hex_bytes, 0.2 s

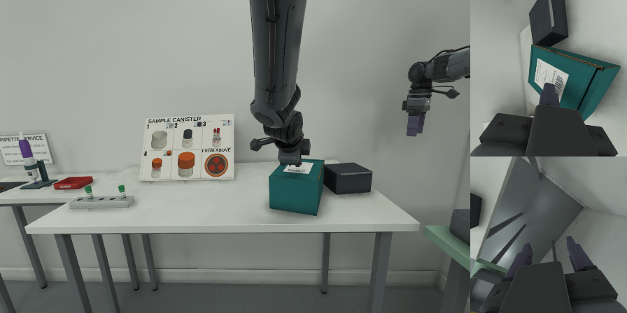R 663 159 819, 0 100 0, 77 0 64, 70. L 172 190 631, 34 62 70, -27 78 -56, 0. Base. Camera 330, -2 25 97, 100 6 0

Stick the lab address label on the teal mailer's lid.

80080080080080080041B80183685F7C57FC801FFF800800800
